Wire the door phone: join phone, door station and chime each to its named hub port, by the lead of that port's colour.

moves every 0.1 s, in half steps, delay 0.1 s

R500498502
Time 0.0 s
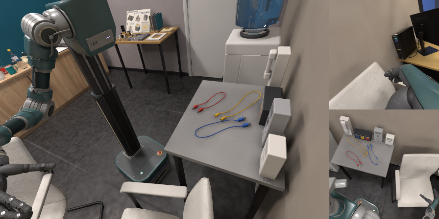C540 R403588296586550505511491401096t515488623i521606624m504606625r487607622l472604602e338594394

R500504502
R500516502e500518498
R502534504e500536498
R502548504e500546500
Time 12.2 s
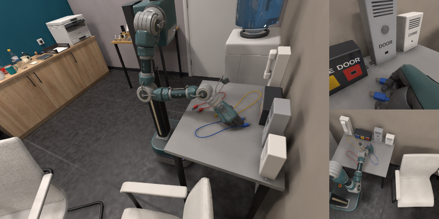C540 R566653393563577513520500402012t515528624i515566625m506544575r490541566l479539559e453625442

Rt500504500i501494500
Rt500504500i501494500
Rt500504500i501495500
R498502503t500504500i501494500
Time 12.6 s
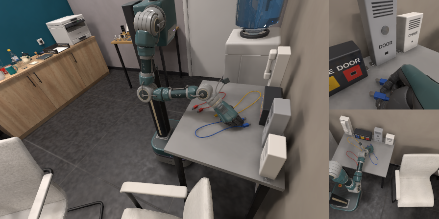C540 R566653393563577513520500402003t515533625i516559626m506544575r490541566l479539559e453625442

Rt501514495i502485494m500500498r500500499
R500502503t503528487i505471485m500500497r500500497l500500498
Rt505539478i508462475m500500497l501500497
R500494503t505538479i508464477m500500497r500500497
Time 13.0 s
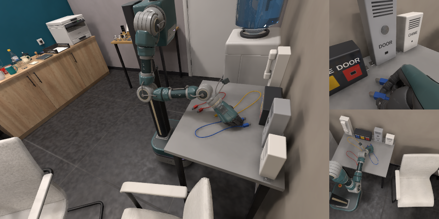C540 R566653393563577513520500402000t516535624i516557625m506544572r490541564l479539558e453625442

R498486503t505538479i508463477m500500497r500500497l501501497
R499472502m500500497r500500497
R499464502m500500497r500500497l500500498
R500472503m500500497r500500497l500500498
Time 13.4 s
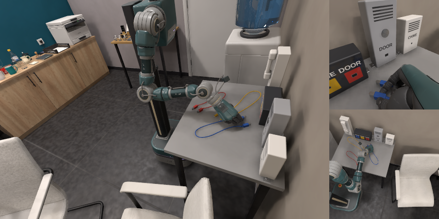C540 R566649393563577513520500402000t515536624i516557625m506544569r490540560l479540554e453625442

hold
Rm500500497r500501498l500501498
hold
Rm500500497l500501499
Rm500501498r499501499l500501499
hold
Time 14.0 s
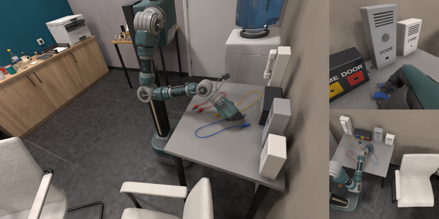C540 R566647393563577513520500402000t515536624i516557625m506545563r490542556l478541551e453625441

hold
Rr500501499
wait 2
R502488514509510501500t505535482i508465479
R507480532520520502500t504533484i507466481r500501500e534512528
R519476564528528502500t504532484i507468482e541512526
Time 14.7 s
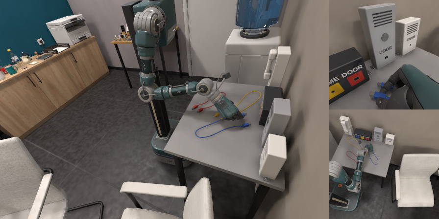C540 R567646395563576514516505401000t515536624i516557625m506545563r490543556l478541551e455625442

R528480590530530502500t504531485i507468483e539508510
R531482602529528501500t504530486i507469483e536504501
R533486603526524498500e538502495
R536490603524522497500i506470484e542500493
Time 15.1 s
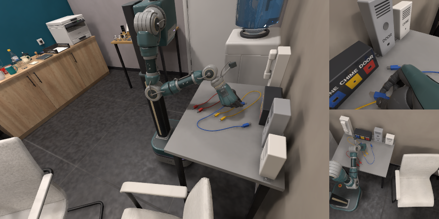C540 R572642413566573516495525403000t515536624i516557625m506545563r490543556l478541551e463627446

R537494604524520497500e547500492
R543496603524520497500t503529487e555498492
R547496601522520496500e562496495
R552498597525522493500e570494498
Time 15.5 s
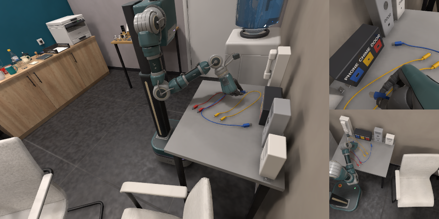C540 R581640434570569517482541411000t515536624i516557625m506545563r490543556l478541551e473627445

R557502589527526492500e571492506
R561504570527526492500e568492525
R560504547524524490500e556494542
R548506522519520491500
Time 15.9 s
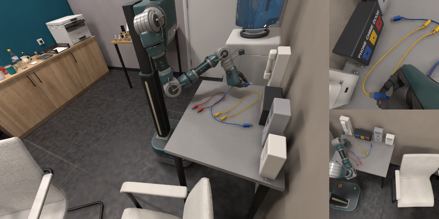C540 R594641451577562515469557424000t514536624i516557625m506545563r490543556l478541551e488626447

R532504503515514493500t506529487
R517502497508506496500
R506500499
hold
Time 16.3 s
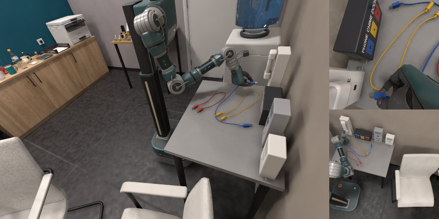C540 R600642452581557514466565432000t514536624i516557625m506545563r490543556l478541551e493625453

hold
hold
R501502498512502496500
R506506495526504494500
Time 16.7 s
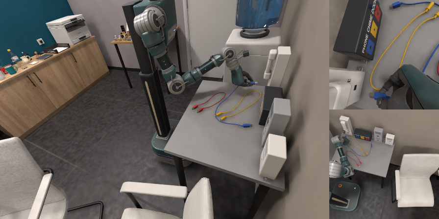C540 R600642452581557514466566433000t515536624i516557625m506545563r490543556l478541551e493625453

R511510491538504490500
R515512489545504488500t504530486i506469484e492502497
R516512487549506486500e493502495
R516510487551506487500e497500498
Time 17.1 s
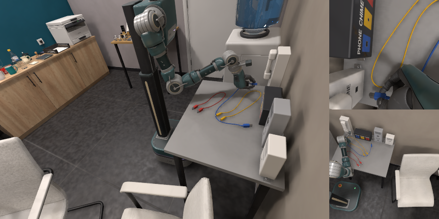C540 R603644450586544526470584456000t514536624i516557625m506545563r490543556l478541551e492626454

R518512488551506487500e499500502
R520510489549506486500e503498500
R517510493545504488500e501498484
R513506495538502490500e499498473
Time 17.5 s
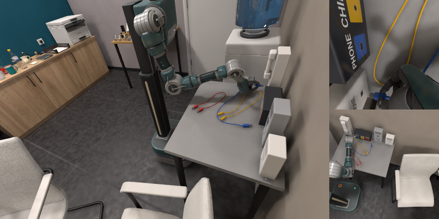C540 R608646447591522536478597495000t514536624i516557626m506545563r490543556l478541551e491626452

R509506494527502492500e500498478
R505504496518502495500e501498491
hold
R500498503
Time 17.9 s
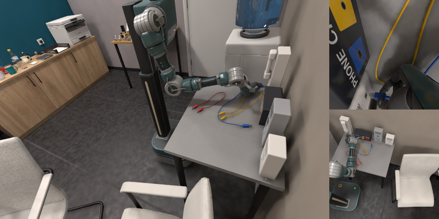C540 R610646446592514537482598509000t514536624i516557626m506545563r490543556l478541551e491625450

hold
hold
hold
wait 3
R504500501
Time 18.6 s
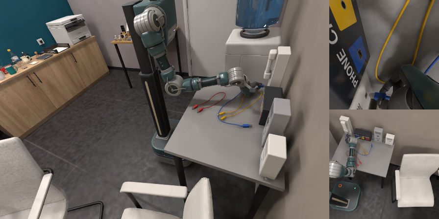C540 R610646446592514537482598509000t513536624i516557626m506545563r490543556l478541551e492625450

R508500499
R511500498
R508498499
R508498499
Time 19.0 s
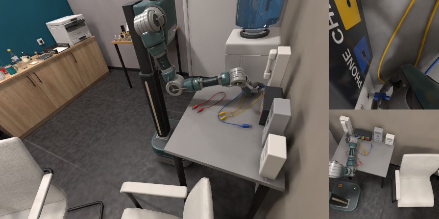C540 R612647445592514537482598509000t513536624i516557626m506545563r490543556l478541551e493625449

R507500497
R507500497
R509498497
R511496498
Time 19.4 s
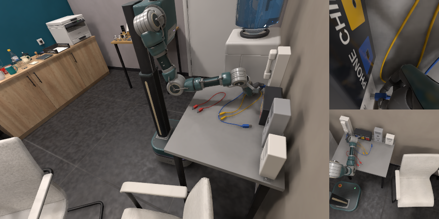C540 R613647444592514537481598509000t511537623i516557626m506545563r490543556l478541551e495624449

R514496498
hold
hold
hold
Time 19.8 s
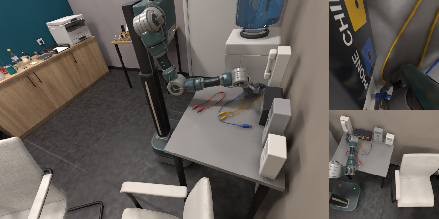C540 R613647444592514537481598509000t510538623i516558626m506545563r490543556l478541551e495624448

R506494502
R502496504502502497500
R501498506514500490500e488502489
R502500504523500484500e486500475
R506498499518500488500e491498472
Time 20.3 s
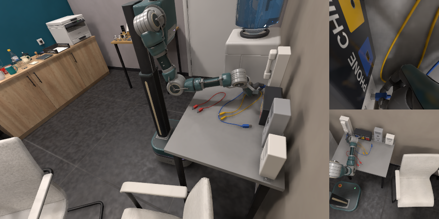C540 R613647445592510538484598514000t511538623i516558626m506545563r490543556l478541551e494624448

R507496497
R510494500e505494479
R511494498e506494477
Re506494485
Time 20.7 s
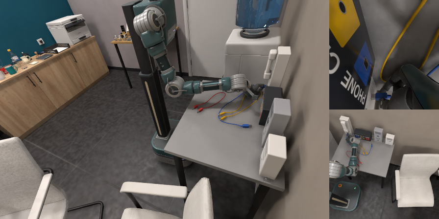C540 R613647444592503538488597521000t510538623i516558626m506545563r490543556l478541551e492624442

hold
hold
hold
R507492500498516499500t510533484i508463479
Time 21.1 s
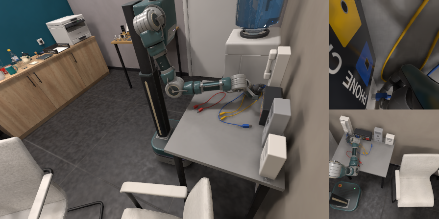C540 R613647444592503538488597521000t510538623i516558626m506545563r490543556l478541551e492624442

R508490503497530500500t509534483i508462478
R507490505496538499500
R508490503496538499500i508461477
R510490500497538498500t510534482e498508552
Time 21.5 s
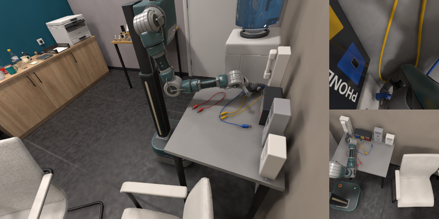C540 R614647444598505520491597522000t510538623i516558626m506545563r490543556l478541551e490625448

R512490496497534498500e501504537
R517490493498522496500e509500519
R524488490e518496503
R528488488
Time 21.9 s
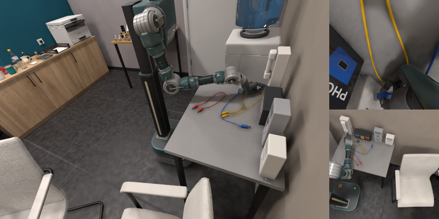C540 R614647444600505502495597522000t509540622i516559626m506545563r490543556l478541551e489627456

R531488487
hold
R527490489
Rt512529485
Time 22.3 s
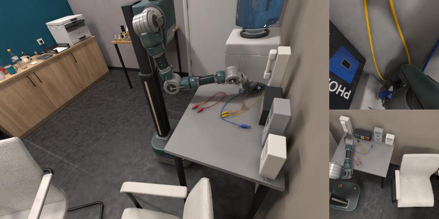C540 R615646443600505502494597523000t507543620i516562627m506545563r490543556l478541551e490626456

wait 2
R518492495501504496500
R510494500505504493500
R503496502509502491500
R499496504509502491500
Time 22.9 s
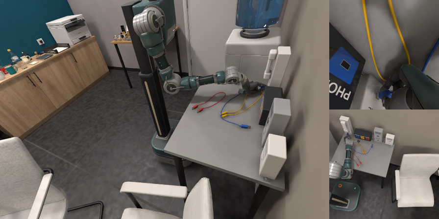C540 R614646443600504501496597526000t507543620i516562627m506545563r490543556l478541551e489627457

R499496504506502495500
hold
hold
R503494502500500497500
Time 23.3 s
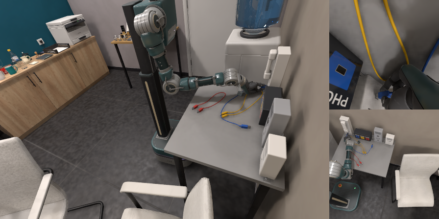C540 R614646444600501501498595530000t507543621i516561627m506545563r490543556l478541551e488627457

R507492500501500496500
R511490498
R514490498
R518488495
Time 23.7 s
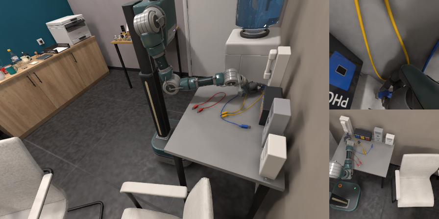C540 R614646443600501501499595530000t507543620i516562627m506545563r490543556l478541551e488627457

R522488493501502496500
R523486492
R526486491
hold
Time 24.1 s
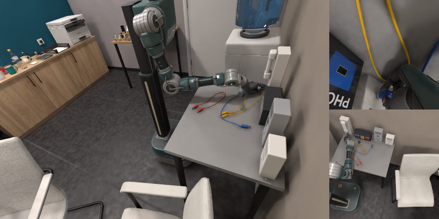C540 R615646443600501502499595531000t506544620i516562627m506545563r490543556l478541551e489627456

R525486493498502496500
hold
hold
R517488497
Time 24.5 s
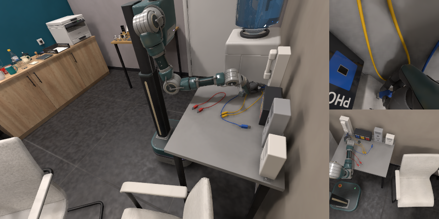C540 R615646443600502502498595531000t506545620i516562627m506545563r490543556l478541551e489627456

R509490501
R504492505
R498494506498502496500
R498494506
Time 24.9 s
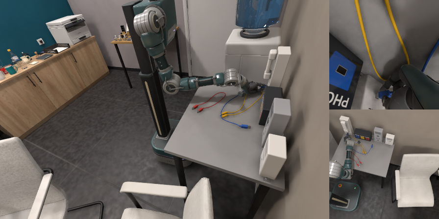C540 R614646444600501501499595531000t507544620i516562627m506545563r490543556l478541551e488627457

hold
hold
Rt511523490i506463482m500500499
Rt510517493i504468486
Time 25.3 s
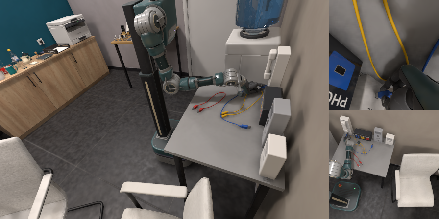C540 R614646444600500501499595531000t507543621i517562627m506545563r490543556l478541551e488627458

Rt510514495i504472489
R502494501498500499500t509513496i503475491
R502496501t509512496i503477491
R500496503t509512496i504478492
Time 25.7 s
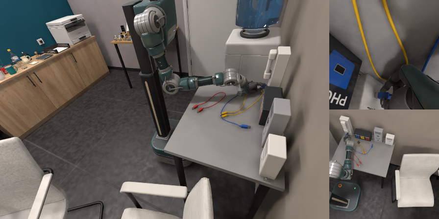C540 R614646444600500501499595530000t508539623i515560627m507545562r490543556l478541551e487627458

R502496501t508512497i503480493
R504496501t507511497
R506496499t507511497i502481493e505498489
R507496500i502482494
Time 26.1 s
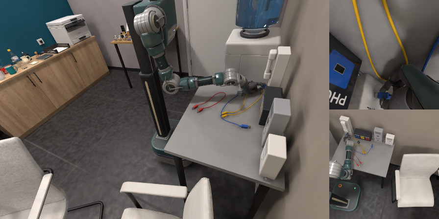C540 R614646444600500501499595530000t509539623i516560627m507545562r490543556l478541551e487627458

Rt507510497
R506496499
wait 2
R506496499
R506498499
R506500499
R506502499
